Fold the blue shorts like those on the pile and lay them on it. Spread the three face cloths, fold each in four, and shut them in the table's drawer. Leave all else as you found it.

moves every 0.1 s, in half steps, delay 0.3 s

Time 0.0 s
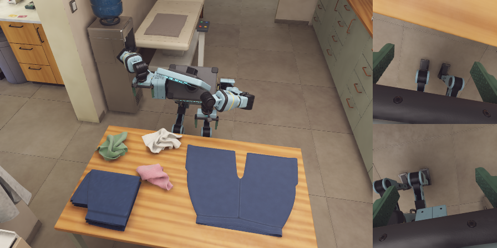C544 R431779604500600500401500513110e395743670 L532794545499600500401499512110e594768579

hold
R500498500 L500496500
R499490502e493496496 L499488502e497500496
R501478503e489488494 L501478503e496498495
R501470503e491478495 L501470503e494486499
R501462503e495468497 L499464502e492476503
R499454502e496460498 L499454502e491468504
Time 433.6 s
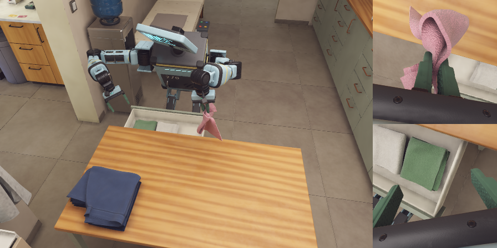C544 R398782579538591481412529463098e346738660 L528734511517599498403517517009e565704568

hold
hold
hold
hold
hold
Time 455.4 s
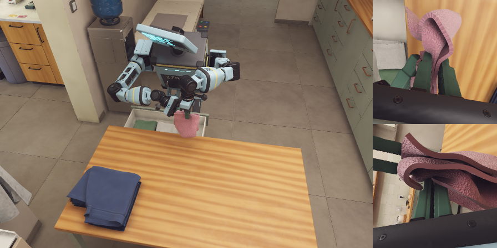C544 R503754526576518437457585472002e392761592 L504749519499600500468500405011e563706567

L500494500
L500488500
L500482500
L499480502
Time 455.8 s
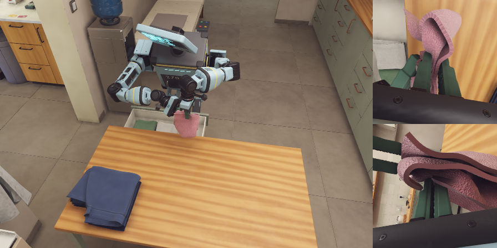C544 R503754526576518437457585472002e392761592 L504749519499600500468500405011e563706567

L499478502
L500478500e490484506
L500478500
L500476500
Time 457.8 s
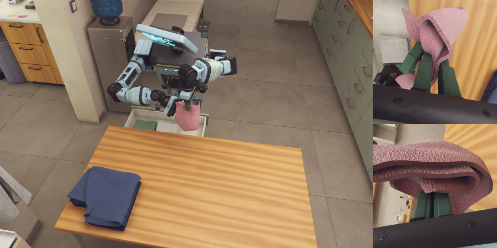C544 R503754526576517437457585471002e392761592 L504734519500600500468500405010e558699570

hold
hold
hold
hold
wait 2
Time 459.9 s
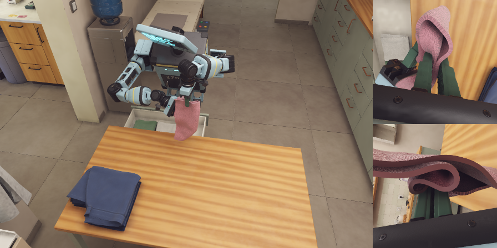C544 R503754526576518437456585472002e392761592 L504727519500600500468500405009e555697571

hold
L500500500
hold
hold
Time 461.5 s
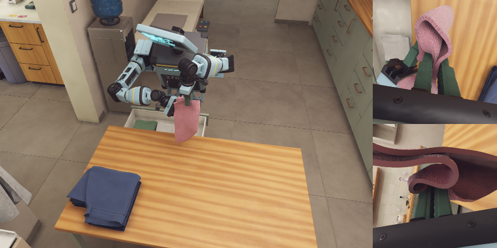C544 R503754526576518437457585472002e392761592 L504726519500600500467500406009e554697571

hold
hold
hold
hold
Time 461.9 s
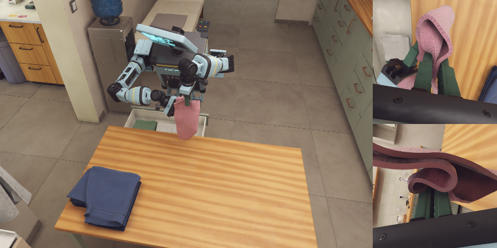C544 R503754526576518437457585472002e392761592 L504726519500600500467500406009e554697571

hold
hold
hold
hold
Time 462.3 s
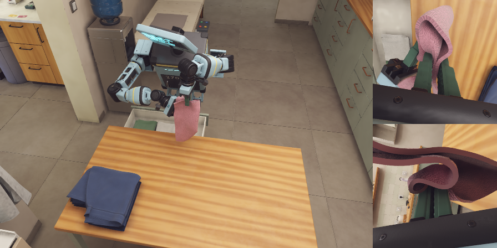C544 R503754526576518437457585472002e392761592 L504726519500600500467500406009e554697571

hold
hold
hold
hold
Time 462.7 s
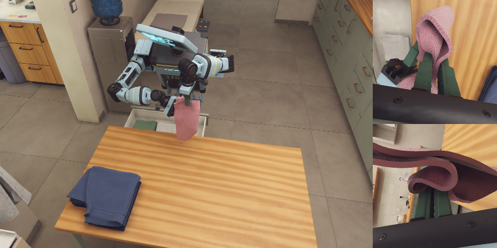C544 R503754526576518437457585472002e392761592 L504726519500600500467500406009e554697571

hold
hold
hold
L500500500500500500490
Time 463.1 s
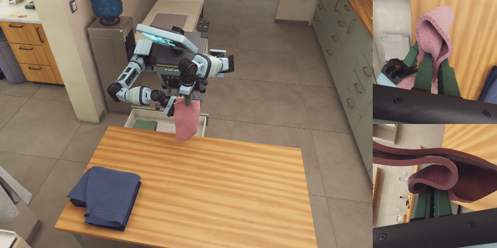C544 R503754526576518437457585472002e392761592 L504726519500600500467500406009e554697571

hold
hold
hold
hold
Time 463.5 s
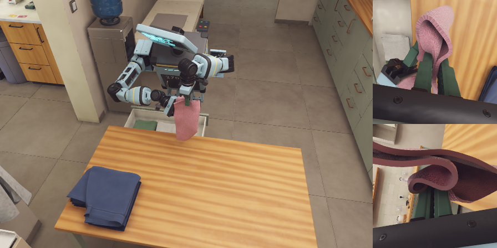C544 R503754526576518437457585472002e392761592 L504726519500600500467500406009e554697571

hold
hold
hold
R500500500500502500510
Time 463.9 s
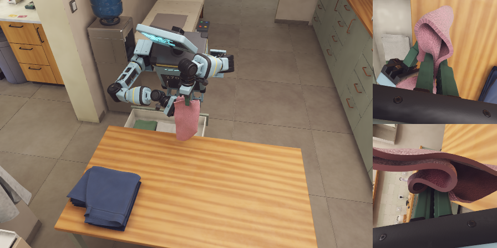C544 R503754526576518437457585472002e392761592 L504726519500600500467500406006e554697571

R500500500500502500505
R499500502500500500507
hold
hold
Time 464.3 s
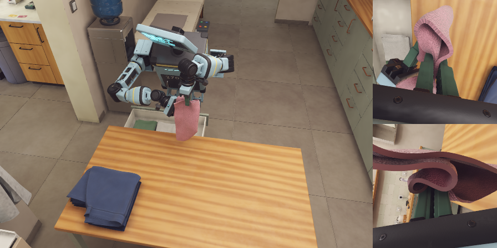C544 R503754526576518437456585472002e392761592 L504726519500600500467500406006e554697571

hold
hold
hold
hold
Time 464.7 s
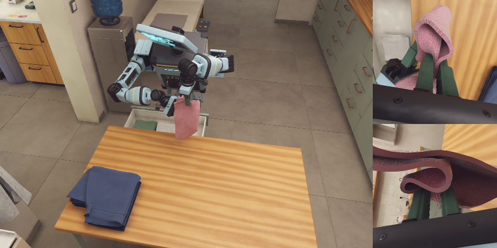C544 R502754527575518437456585472015e392761592 L504726519500600500467500406006e554697571

hold
hold
hold
hold
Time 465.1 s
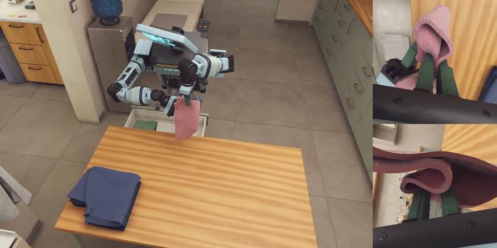C544 R502754526575518437456585472015e392761592 L504726519500600500467500406006e554697571

hold
hold
hold
hold
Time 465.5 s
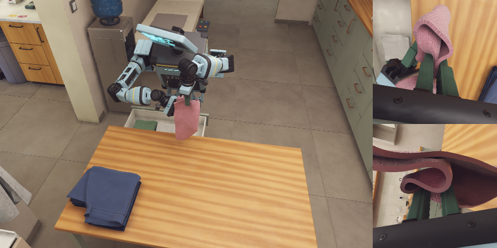C544 R502754526575518437456585472015e392761592 L504726519500600500467500406006e554697571

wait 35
R499500502500500500510
R498500504
R495500506500500500513
R487500511
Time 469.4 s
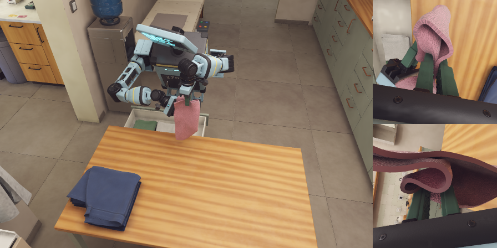C544 R502754526575518437456585472015e392761592 L504726519500600500467500406006e554697571

R476500521500500500504
R462502534
R457504539
R464504535
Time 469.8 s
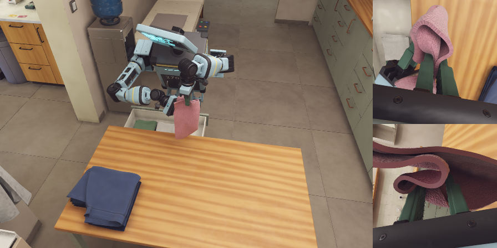C544 R501754528575518437456585472029e391761593 L504726519500600500467500406006e554697571

R476502524
R490502511
R497500501500500500503
hold
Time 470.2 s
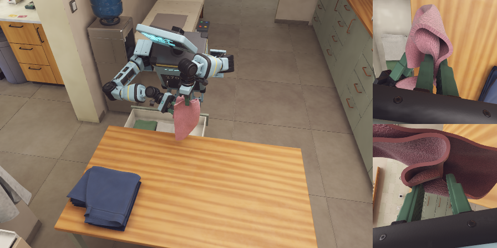C544 R493754536575518437456585472032e382763599 L504726519500600500467500406006e554697571

R500500500
hold
hold
hold
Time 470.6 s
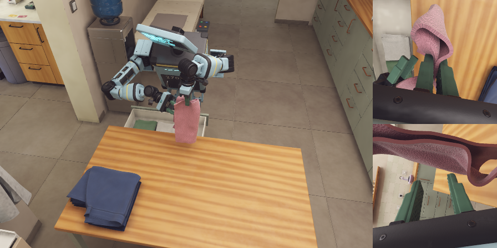C544 R491754537575518437456585472036e380763600 L504726519500600500467500406006e554697571

hold
R497502505500500504500 L503500499500504500500
R491504513499502511505 L505500498501510498500
R487504520497504514500 L511502497501516498500
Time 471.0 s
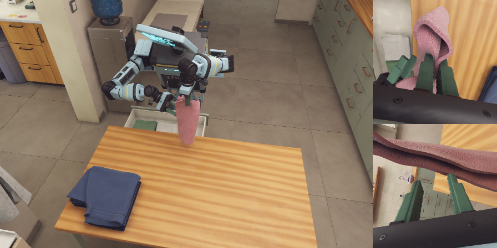C544 R491755537575518437456585472036e380763600 L504726519500600500467500406006e554697571

R485506524497504519505e485472503 L511502497501520498500
R484508526498504521500 L513502496501522498500
R484508528498504521504 L513502496501522498500
R484508526498504521500 L513502496503522499500
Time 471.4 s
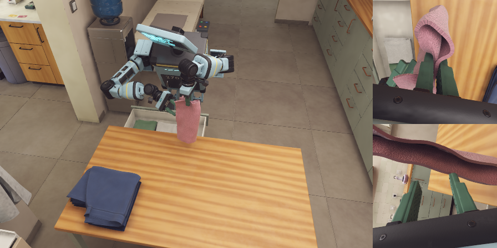C544 R490755540573522435450582472041e379761601 L505727519500600501461501408006e555697571

R487508525498504521504 L513502496503524499500
R487510525498506521500 L513502496501524498500
R488510523499506520504 L513502496501522498500
R489510521499504520500 L513502496503522499500
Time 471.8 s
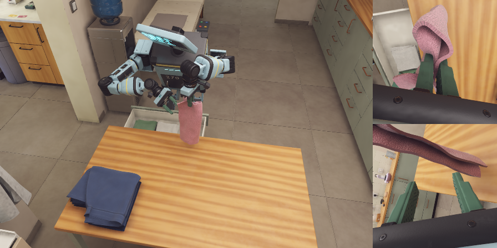C544 R486757545567532433437572472050e376755601 L508727518502600502447502416006e556698571

R489512521500504522504 L512504495503522499500
R492510520498504521500 L512504495501522498500
R493510519498504521504 L513502497501522498500
R493510519498504521500 L513502497503522499500
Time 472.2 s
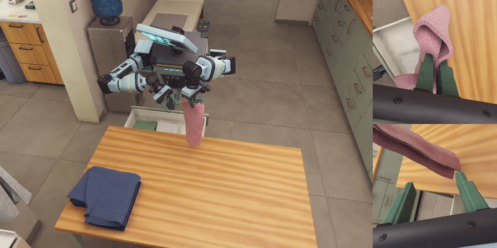C544 R483759551558541430425561474058e376751600 L511728517503600503433504426006e557699570

R495510518498504521504 L513504496503522499500
R496512516498506521500 L513504496501522498500
R499512515501504521504 L513502496501522498500
R499512515504502518500 L513502496502522496500
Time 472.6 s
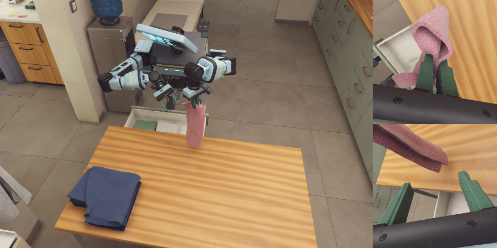C544 R481761555549548427416548475066e378746598 L513728516504600503422506438006e558700570

R499514515507502517503 L512502495502522496500
R499514515510502516500 L512504495502522496500
R502514514510500516504 L513504496500522496500
R502514514510500516500 L513504496499522497500
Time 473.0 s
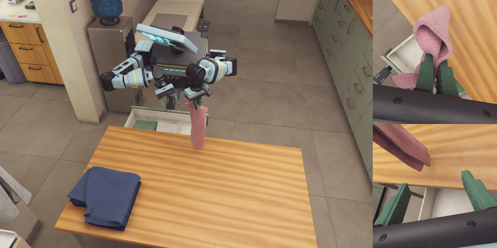C544 R481764558540554426409535477074e383742594 L516729515506600504414507450006e558700569

R502516514510502516503e523478487 L513502496501522498500
R503516513510502516500 L513504496502522496500
R503516513510500516504 L513504496502522496500
R503518513510500516500 L512504495500524496500
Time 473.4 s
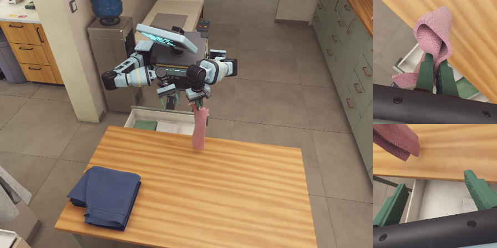C544 R481767562531564430405524480081e387738592 L519730514509600502406510466006e560701569

R504518513508500515503 L512504495500524496500
R505518512508502515500 L513504496502522496500
R506518510510502516504 L513504496501520498500e508496502
R506518510510500516500 L512504495501522498500
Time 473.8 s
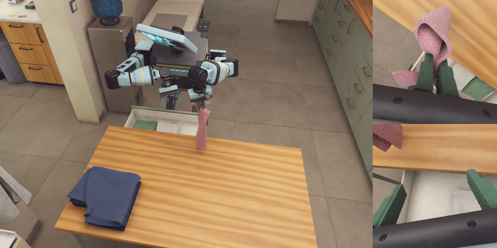C544 R481771564522572435402513482088e393734589 L522731513512599501402512483006e561701569

R506518510510500516503 L512502495500522496500
R509520509510500516500 L512504495500522496500
R510520507511502514500 L511504497501522498500
R509516505507502513500 L511504497501518498500
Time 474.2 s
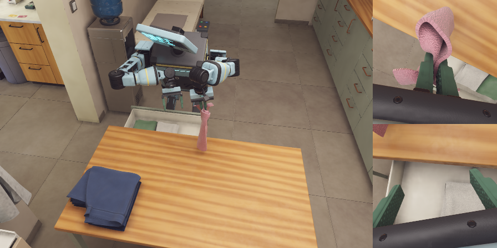C544 R482775567512579439401502483095e400732586 L525732512514599500401514499006e562701569

R507510504504500509500 L508502497501512498500
L503502499501508498500
R500502500502500501503 L500500500
hold
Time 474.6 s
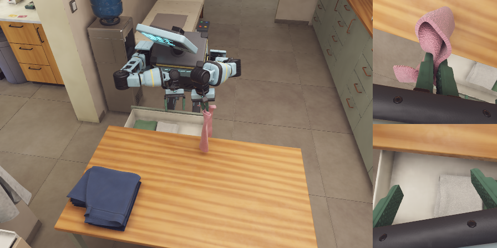C544 R484779568502583445402492484098e407732584 L527733511517599498402517514006e564702569

hold
hold
hold
hold
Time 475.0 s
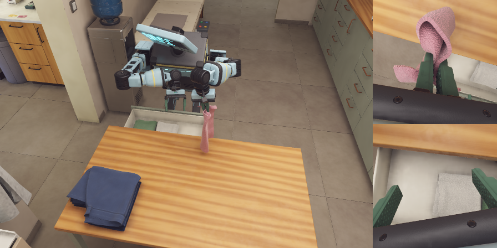C544 R485780569501584446402490484101e409732583 L528733511517598498403517517006e564702569

hold
hold
hold
hold
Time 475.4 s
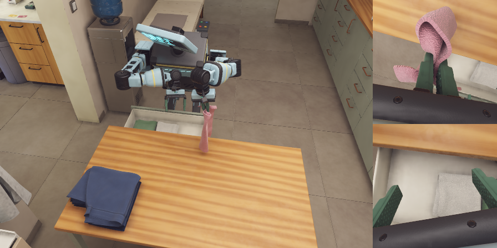C544 R485780569501584446402491484101e409732583 L528733511517598498403517517006e564702569

hold
hold
hold
hold
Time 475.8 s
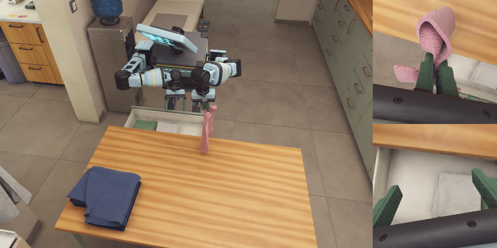C544 R485780569501584446402491484101e409732583 L528733511517598498403517517006e564702569

hold
hold
hold
hold
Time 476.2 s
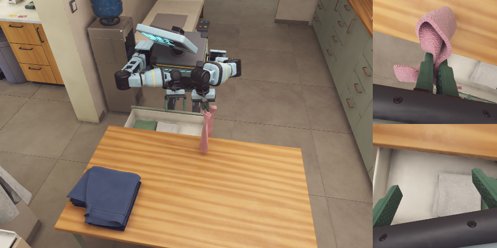C544 R485780569501584446402491484101e408732583 L528733511517598498403517517006e564702569

hold
hold
hold
hold
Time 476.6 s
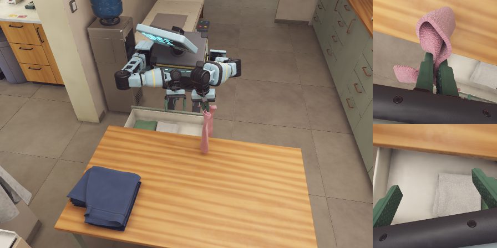C544 R485780569501584446402491484101e408732583 L528733511517598498403517517006e564702569

hold
L498512499498500495500
L496526500498500490500
L488536501498502486500
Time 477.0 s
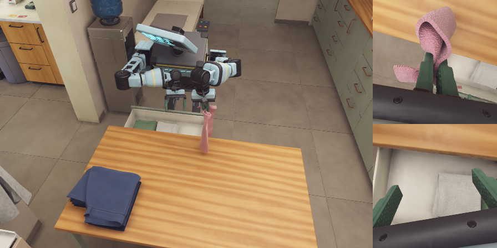C544 R485780569501584446402491484101e408732583 L528733511517598498403517517006e564702569

L480540503498502483500
L469538507497500480500
L461532507498500483500
L453526507497500487500
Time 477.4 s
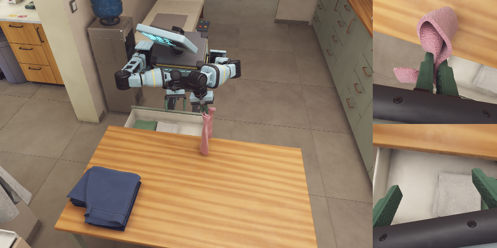C544 R485780569501584446402491484101e408732583 L527738511523597496404524516006e563703568

L451520508e456494502
L448516509499500497500e452486507
L445512510499500497500
L444512509
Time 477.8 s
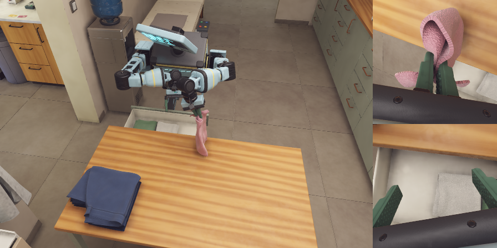C544 R485780569501584446402491484101e409732583 L518745512535594495408535516006e556706567

L446514508499502497500
L449516507
L451520508499500502500
L451528508500500504500
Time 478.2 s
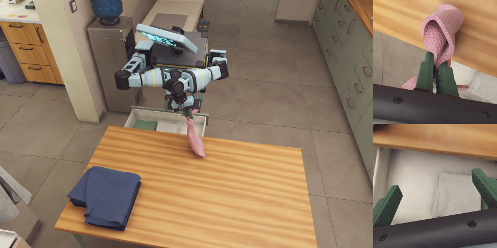C544 R485780569501584446402491484101e409732583 L506748515536593494408536515006e545705567

L453532507502500505500
L456536507
L456538507500500504500
L456538507499502506500
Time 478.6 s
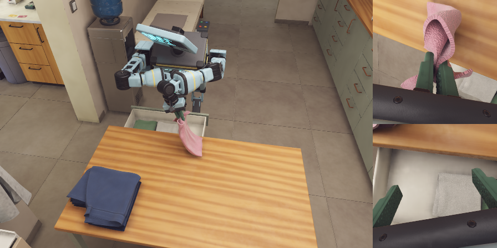C544 R485780569501584446402491484101e409732583 L495753516535594494408535516006e536708567

L458538507501500507500
L458540507503500508500
L456542507503500508500
L459540506502500510500
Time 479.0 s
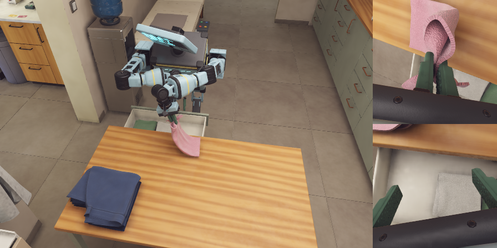C544 R485780569501584446402491484101e409732583 L485761518531595495406532516006e530713567

L461540507501502512500
L469534504500502509500
L479524502501500507500
L487512503
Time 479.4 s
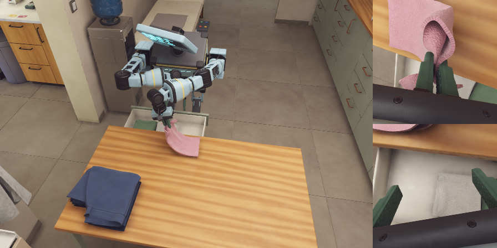C544 R485780569501584446402491484101e409732583 L476770520525597496405526516006e524719567

hold
hold
hold
hold
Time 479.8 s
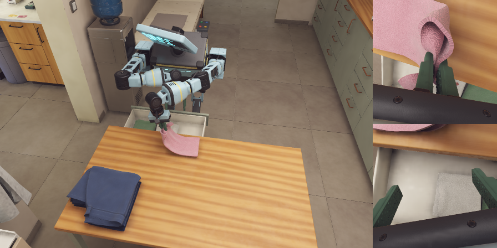C544 R485780569501584446402491484101e409732583 L471776520521598497404521516006e522722567

hold
L501498498
hold
hold
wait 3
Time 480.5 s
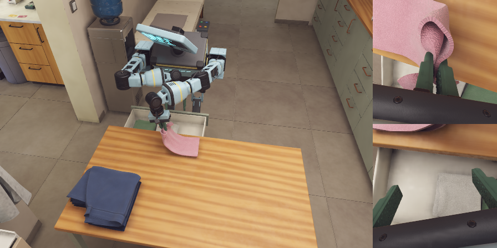C544 R485780569501584446402491484101e408732583 L471775520521598497404521516006e522722567

hold
L510500498502500505500
L521502495503500508500
R500500500 L533504492503500513500
L541506494503500515500
L543504495502500517500
L543506495502500517500
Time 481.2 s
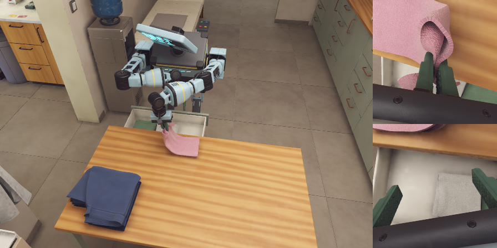C544 R485780569501584446402491484101e408732583 L474776520517599498403517516006e526721566

L541510494502498517500e568498490
L541516494504498518500
L541518494502498517500
L541522494502498517500
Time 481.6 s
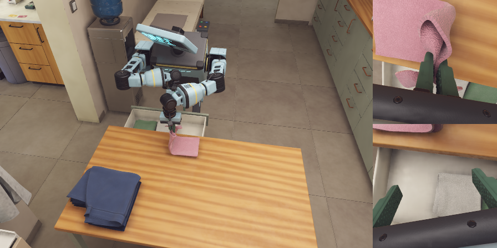C544 R485780569501584446402491484101e408732583 L484777518505600499401505516006e543721562

L539524495503498515500
L537524494503500515500
L536526496502500517500
L536528496502498517500
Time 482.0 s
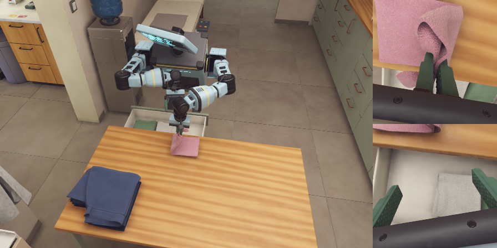C544 R485780569501584446402491484101e408732583 L492781517494600501401494514006e558723561

L534532495503498515500
L531534496503498515500
L529534497503498515500
L527534496501500516500
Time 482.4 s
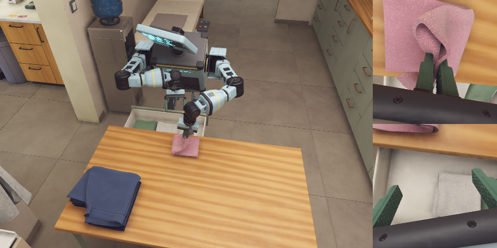C544 R485780569501584446402491484101e408732583 L500786517482598502402482513006e571728562

L524538497501500516500
L521540498502500514500
L517532498503500513500
L510524498502500510500
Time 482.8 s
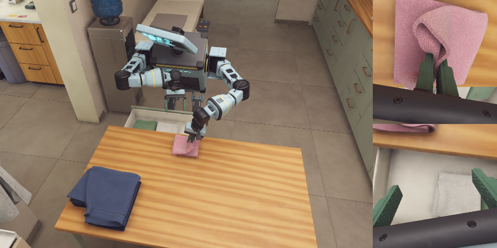C544 R485780569501584446402491484101e408732583 L506794516472596504405471512006e580735564

L504512500
hold
L500500500
hold
